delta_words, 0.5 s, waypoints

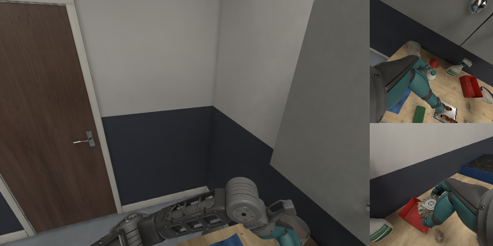R 504 575 -238, 38 76 52, 80 1 -60, 69, tips 15 6 125, 21 90 125, 4 91 125, -12 84 122. L 268 467 198, 35 64 -68, -59 -41 -69, 96, tips 15 12 123, 21 -106 124, 4 -106 125, -13 -107 122. Base. Head 56 25. Camera 857, 0 42 91, 100 0 0

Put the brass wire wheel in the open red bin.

R left 1 near 1 close 15t501521498i499487500m500491500r500500500 L left 1 down 1 tipaway 0 B525493522
